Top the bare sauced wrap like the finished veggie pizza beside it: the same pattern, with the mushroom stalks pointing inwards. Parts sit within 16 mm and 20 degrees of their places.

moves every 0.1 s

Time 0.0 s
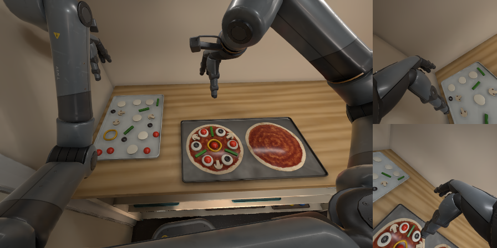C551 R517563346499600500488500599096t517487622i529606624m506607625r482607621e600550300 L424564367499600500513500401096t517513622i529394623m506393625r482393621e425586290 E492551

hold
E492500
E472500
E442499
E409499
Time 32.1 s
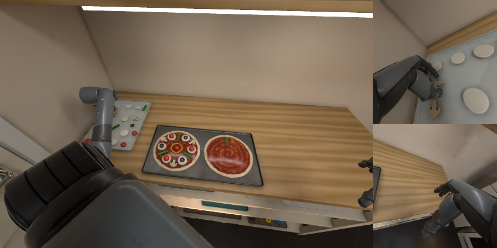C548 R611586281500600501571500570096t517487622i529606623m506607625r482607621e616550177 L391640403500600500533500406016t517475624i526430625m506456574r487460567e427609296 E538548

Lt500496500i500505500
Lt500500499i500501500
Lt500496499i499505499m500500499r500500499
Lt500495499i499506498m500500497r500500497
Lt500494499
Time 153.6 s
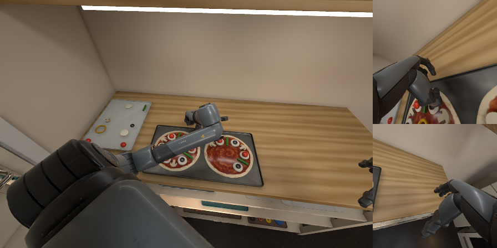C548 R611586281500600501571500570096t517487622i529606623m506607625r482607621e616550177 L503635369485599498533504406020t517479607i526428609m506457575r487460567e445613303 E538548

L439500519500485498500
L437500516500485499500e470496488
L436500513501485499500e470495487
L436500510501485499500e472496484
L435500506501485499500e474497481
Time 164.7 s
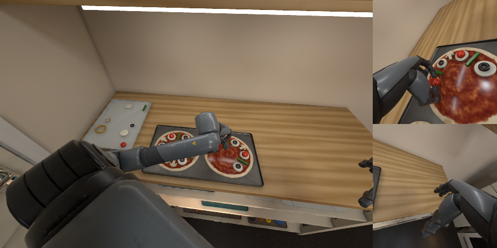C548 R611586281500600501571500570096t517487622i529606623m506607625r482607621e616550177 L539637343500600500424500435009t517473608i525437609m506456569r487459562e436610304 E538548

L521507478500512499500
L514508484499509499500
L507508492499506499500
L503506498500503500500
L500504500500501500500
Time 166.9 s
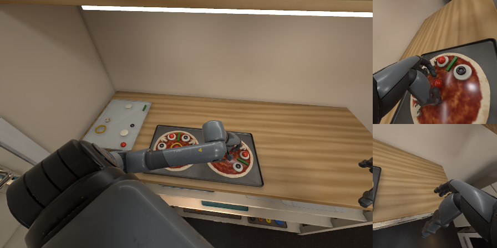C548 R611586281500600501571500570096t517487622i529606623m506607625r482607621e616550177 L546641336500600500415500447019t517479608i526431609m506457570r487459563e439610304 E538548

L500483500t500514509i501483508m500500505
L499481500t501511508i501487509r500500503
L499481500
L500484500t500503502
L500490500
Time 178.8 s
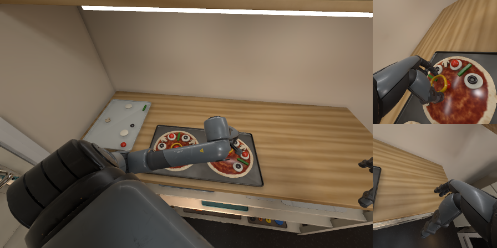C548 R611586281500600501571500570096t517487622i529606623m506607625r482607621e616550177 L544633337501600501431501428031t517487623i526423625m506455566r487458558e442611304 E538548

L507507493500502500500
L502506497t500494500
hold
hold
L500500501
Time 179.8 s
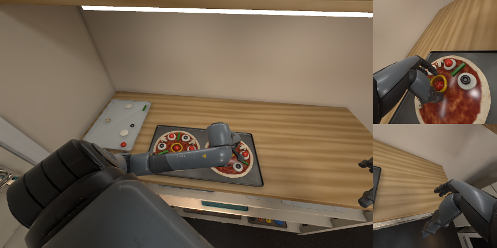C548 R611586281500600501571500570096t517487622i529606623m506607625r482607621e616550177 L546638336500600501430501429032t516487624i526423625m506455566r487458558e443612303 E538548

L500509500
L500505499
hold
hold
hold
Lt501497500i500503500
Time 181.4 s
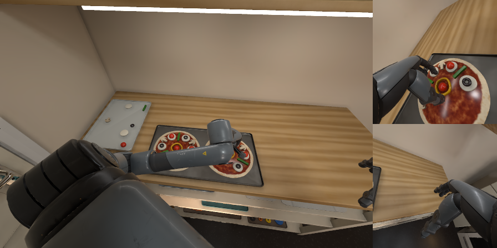C548 R611586281500600501571500570096t517487622i529606623m506607625r482607621e616550177 L546633335501600501430501429039t516492624i527417625m506456572r487460564e443612304 E538548

hold
Lr500500502
Lt500499500m500500501
L499500500i500502500r500500501
L497497502t500493500i499507500
L493495504500501500500t500489500i499511500
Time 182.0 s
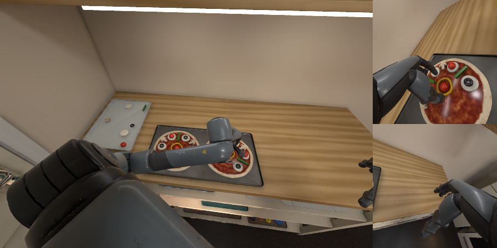C548 R611586281500600501571500570096t517487622i529606623m506607625r482607621e616550177 L545632336501600501430501429034t516488624i526421625m506456575r487460567e443612304 E538548

L487495509500502500500t500490500i499512500
L480496515501503500500t501491500i499513500
L472498519501503501500t500492500i499507500e472488503
L466499524501504501500t500491500i499507500
L459500529502505500500t500501500i500504499
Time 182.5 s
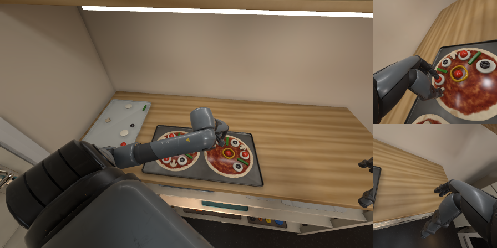C548 R611586281500600501571500570096t517487622i529606623m506607625r482607621e616550177 L531630346500600502425501434012t517475624i525436626m506456575r487460567e431607305 E538548

L454500532502506500500t500498499i499507498m500500498r500500498
L450500535502506501500t500496500i500501500m500500501r500500501
L448500536502506501500t500497500i500502500m500501500r500501500
L448501537502506501500t500497500i500502500m500500498r500500498
L448501537502506501500t500498500i500499500m500499500r500499500
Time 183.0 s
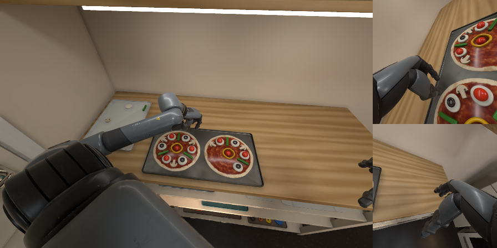C548 R611586281500600501571500570096t517487622i529606623m506607625r482607621e616550177 L504630366499600506418503443007t517472624i525440625m506456573r487460565e411594301 E538548

L448501537503506501500m500500501r500500501
L448501536503506501500t500498500m500500502
L448501536502506501500
L448501536502507500500e491485500
L448501536502507500500
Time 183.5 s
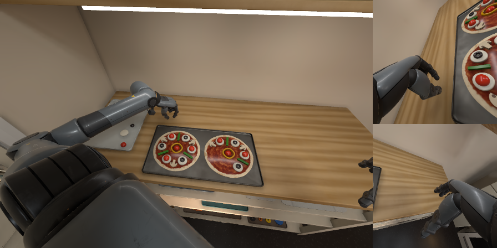C548 R611586281500600501571500570096t517487622i529606623m506607625r482607621e616550177 L475630386500599511411505454007t517470624i525438625m506456575r487460567e401582300 E538548

L449501536502506501500
L449500536503506501500
L450501535503507500500
L453502533502506500500
L458502530502505501500
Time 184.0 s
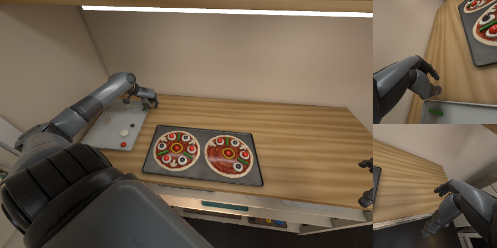C548 R611586281500600501571500570096t517487622i529606623m506607625r482607621e616550177 L448630405502599515407507464007t517470624i525438625m506456575r487460567e403579305 E538548

L464503526502505501500
L470505521501504501500
L478506516501503501500
L484506511501502500500
L491506506
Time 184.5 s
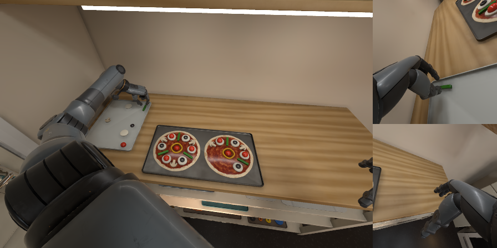C548 R611586281500600501571500570096t517487622i529606623m506607625r482607621e616550177 L435633415503599517405508470007t517470624i525438625m506456575r487460567e411579314 E538548

L497505502
hold
L500501500
hold
hold
L498505495500502500500
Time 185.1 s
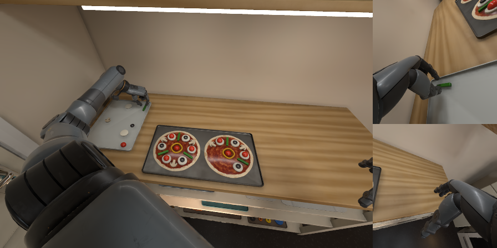C548 R611586281500600501571500570096t517487622i529606623m506607625r482607621e616550177 L434634415502599517405507470007t517470624i525438625m506456575r487460567e412579315 E538548

L496510491501503500500
L497511493501502500500
L499510498
L500508500
L500506500
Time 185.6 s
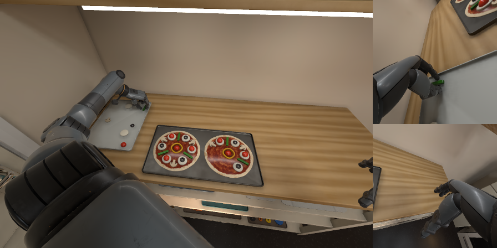C548 R611586281500600501571500570096t517487622i529606623m506607625r482607621e616550177 L433639413503598518404508473007t517470623i525438625m506456575r487460567e411581314 E538548

L500505500
hold
L500504500499500500500
hold
hold
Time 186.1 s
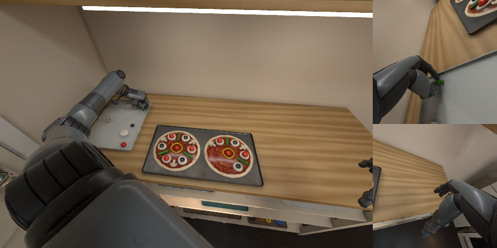C548 R611586281500600501571500570096t517487622i529606623m506607625r482607621e616550177 L433639413502598517404507473006t516469623i525438625m506456575r487460567e412581314 E538548

L500503500t501498500i500503500
L500502500t500496500i499505500
hold
Lt500496500i499505500
Lt501496500i500505500
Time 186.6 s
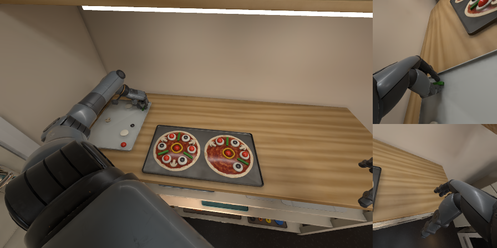C548 R611586281500600501571500570096t517487622i529606623m506607625r482607621e616550177 L433639413502599517404507473001t516467624i524443625m506456575r487460567e412581314 E538548

Lt501499500i500501500
Lt501496499i500504498m500500499r500500499
Lt501494498i499506497m500500497r500500497
Lt501493498
Lm500500497r500500497
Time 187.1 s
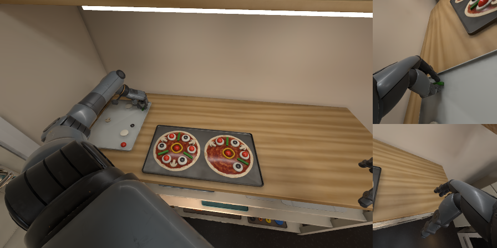C548 R611586281500600501571500570096t517487622i529606623m506607625r482607621e616550177 L433639413502598517404507473000t516466623i524444624m506456572r487460564e412581314 E538548

Lm500500497r500500497
Lm500500497r500500497
L501501500m500500497r500500497
L500498500
L500494500m500500497r500499498
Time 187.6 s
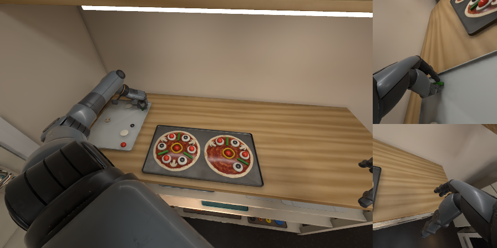C548 R611586281500600501571500570096t517487622i529606623m506607625r482607621e616550177 L433639413502599517404507473000t516466623i524444625m506456568r487460560e411581314 E538548

L500491500
L501489499
L505487495500502500500
L510486491500505500500
L518487484500507500500
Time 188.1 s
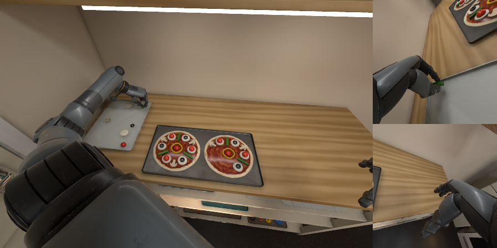C548 R611586281500600501571500570096t517487622i529606623m506607625r482607621e616550177 L437632410503598517403507477000t516466623i524444625m506456566r487459559e409580312 E538548

L526490476500509500500e487497486
L534494469500511500500e487499484
L539496465500512499500e489502485
L543498462500513499500
L546499459499514500500
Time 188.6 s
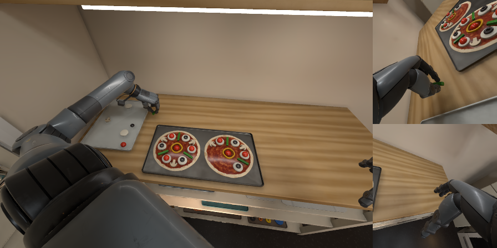C548 R611586281500600501571500570096t517487622i529606623m506607625r482607621e616550177 L458630392507598516400507499000t516466623i524444625m506456566r487459559e402580304 E538548

L547499459499515500500
L546499459500515499500
L546500459500515499500e500501498
L547500459499515500500
L547499459499515500500
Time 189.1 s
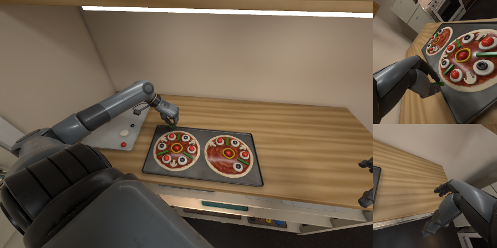C548 R611586281500600501571500570096t517487622i529606623m506607625r482607621e616550177 L484630369510599513404506527000t516466623i524444625m506456566r487459559e402581302 E538548

L547499459500514499500
L547499459500514499500
L547500459500515499500
L547500459500515499500
L546499460500514500500
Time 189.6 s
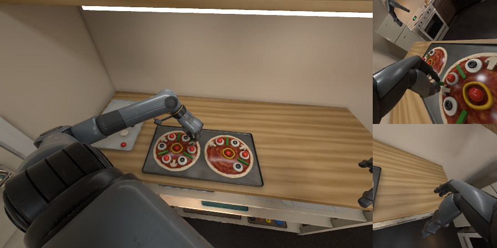C548 R611586281500600501571500570096t517487622i529606623m506607625r482607621e616550177 L509630346514599510415507552000t516466623i524444625m506456566r487459559e409585308 E538548

L542500462500513500500
L538501465500512499500
L533503471499511499500
L527505477499509500500
L519507483500506500500
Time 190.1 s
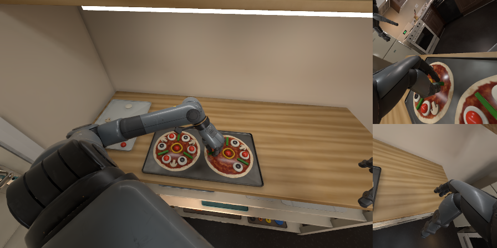C548 R611586281500600501571500570096t517487622i529606623m506607625r482607621e616550177 L528632330515599507427506568000t516466623i524444625m506456566r487459559e421591316 E538548

L513507488500504499500
L507506494500503499500
L502505498
L500503499500501500500
hold
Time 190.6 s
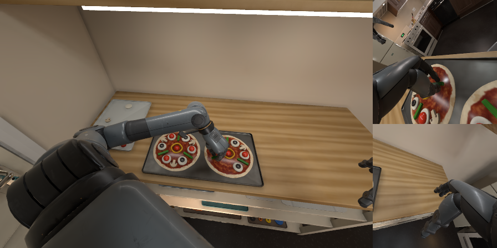C548 R611586281500600501571500570096t517487622i529606623m506607625r482607621e616550177 L530635327516599506430507571000t516466623i524444625m506456566r487459559e425593316 E538548

hold
L499507501
L499513502
L499513502
L500509501
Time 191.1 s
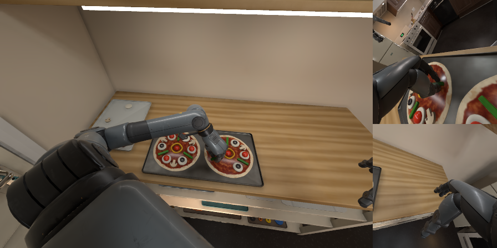C548 R611586281500600501571500570096t517487622i529606623m506607625r482607621e616550177 L530640328516599506430507571000t516466623i524444625m506456566r487459559e425594315 E538548

L500505500
hold
hold
hold
Lt502497499i500503499
L500500500t500501500i500501500
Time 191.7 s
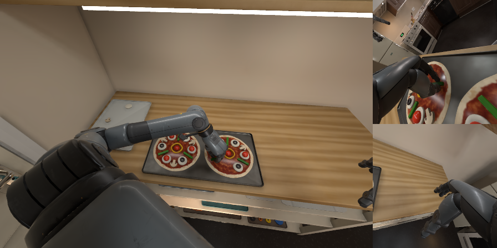C548 R611586281500600501571500570096t517487622i529606623m506607625r482607621e616550177 L530640328516599506430507571000t516465623i524444625m506456566r487459559e425594315 E538548

Li500499500
L500499500t500502500i500498500
L499496500t500502500i500498500
L499493500t500503500i500497500
L500491500t501508500i501491500m500500503r500500503
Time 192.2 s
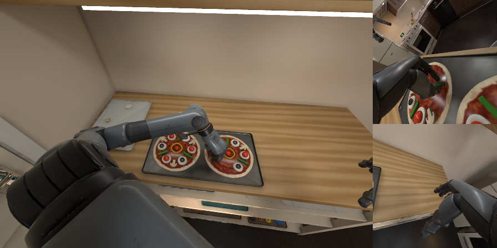C548 R611586281500600501571500570096t517487622i529606623m506607625r482607621e616550177 L530638328516599506430507571004t515469623i525441625m506456566r487459559e425594316 E538548

L500488500t501513500i501486500m500500506r500501505
L499487501500499500500t501517500i502482500m500500506r500501506
L496488503500497500500m500500505
L488491508499493501500i501492500m500500503r500500503
L480492515499489502500m500500502
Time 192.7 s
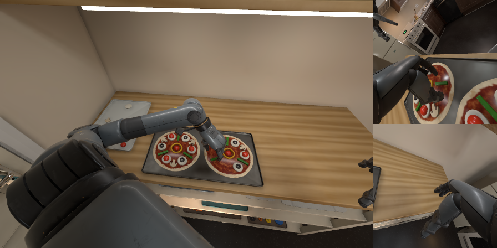C548 R611586281500600501571500570096t517487622i529606623m506607625r482607621e616550177 L526632330514599507425506566031t517486623i526421625m506456574r487460566e422591316 E538548

L472494521499485502500
L465496526498482502500
L458498531497478502500
L454500535497476503500
L451501537497475503500
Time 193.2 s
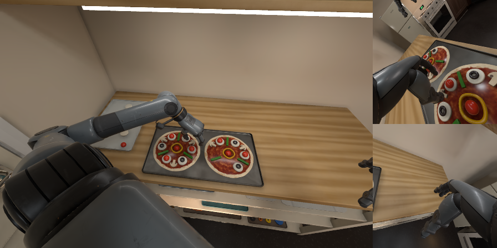C548 R611586281500600501571500570096t517487622i529606623m506607625r482607621e616550177 L505630347508600507405505532032t516487623i526421625m506456574r487460567e407583307 E538548

L451500538497474503500
L450500538496474502500
L450501538496474502500
L450501538496474502500
L451501537497474502500
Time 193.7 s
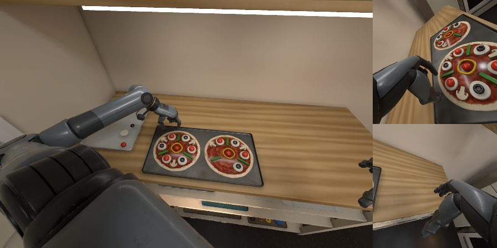C548 R611586281500600501571500570096t517487622i529606623m506607625r482607621e616550177 L477630368503600501402503482032t516487623i526421625m506456574r487460567e398579296 E538548

L451501537497474501500
L450501538496475500500
L450500538496475500500
L450501538496474500500
L450501537496474500500
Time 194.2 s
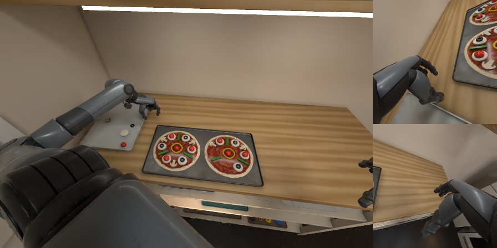C548 R611586281500600501571500570096t517487622i529606623m506607625r482607621e616550177 L449630388504600495422500438032t516487623i526421625m506456574r487460567e396579293 E538548

L450500537497474499500
L451500538497474499500
L451501538497474499500
L453502536498476498500e506494517
L455502534498477498500e508495518
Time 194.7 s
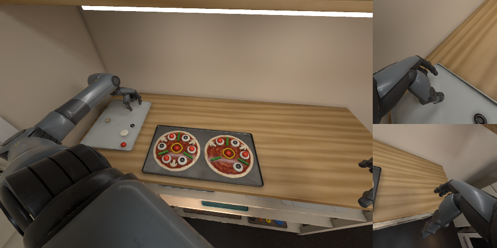C548 R611586281500600501571500570096t517487622i529606623m506607625r482607621e616550177 L422630408512599493459498409032t516487623i526421625m506456574r487460567e399578300 E538548

L461503529499480499500e510498518
L469504525499483499500
L477505519499487499500
L484506514500491500500
L491507508500494500500
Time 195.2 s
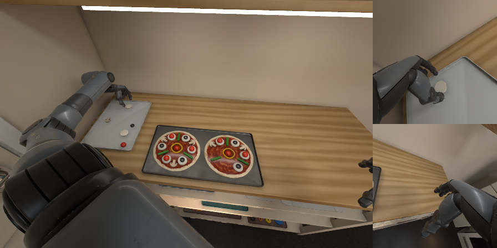C548 R611586281500600501571500570096t517487622i529606623m506607625r482607621e616550177 L408633418516598494484497401032t516487623i526421625m506456574r487460567e405577309 E538548

L497506503500496500500
hold
hold
hold
L501508499
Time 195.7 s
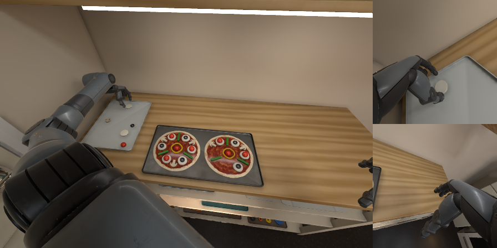C548 R611586281500600501571500570096t517487622i529606623m506607625r482607621e616550177 L408634419517598495487497401032t516487623i526421625m506456574r487460567e405578309 E538548

L501516498
L500516498
L500512499
L501506500
L501504499
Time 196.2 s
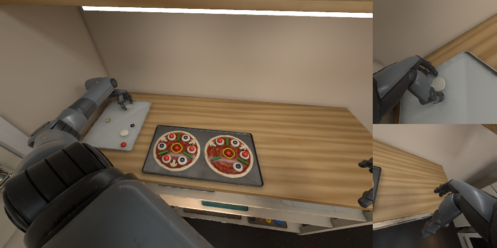C548 R611586281500600501571500570096t517487622i529606623m506607625r482607621e616550177 L408640419517599495487498401032t516487623i526421625m506456574r487460567e407581310 E538548

hold
hold
L500503499t500496500i500502500
L500502499t500494500i499505500
hold
Lt500496500
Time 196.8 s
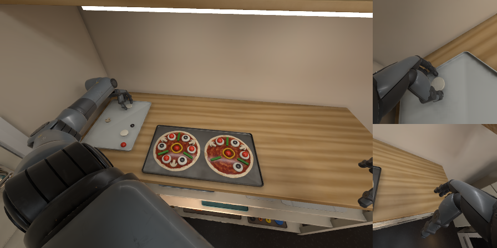C548 R611586281500600501571500570096t517487622i529606623m506607625r482607621e616550177 L408640419517598495487498401025t517482623i526424625m506456574r487460567e407581309 E538548

Lt500497500i499505500
Lt500497500
Lt500497500i499505500
Lt500497500i500502500
Lt501498500i500503500
Lt501496500i500506499m500500497r500500497
hold
